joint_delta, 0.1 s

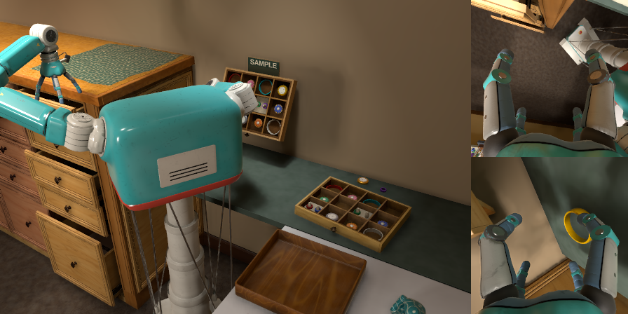R joints 76 24 -111 73 52 -102 33, 512 -305 77, 27 -85 -45, 78 47 -40, 107, tips 0 -60 123, 60 0 123, 0 60 123, -60 0 124. L joints 98 76 -59 106 -63 110 -31, 385 291 462, 0 0 -100, 0 -100 0, 126, tips 0 73 123, 73 0 123, 0 -73 123, -73 0 123. Torso joints 534. Base. Camera -1199 375 1021, 77 -39 -50, -46 -89 -2

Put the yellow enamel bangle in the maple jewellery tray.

R498537542538507524554501t500500500i500500500m500500500r500500500 B500500500
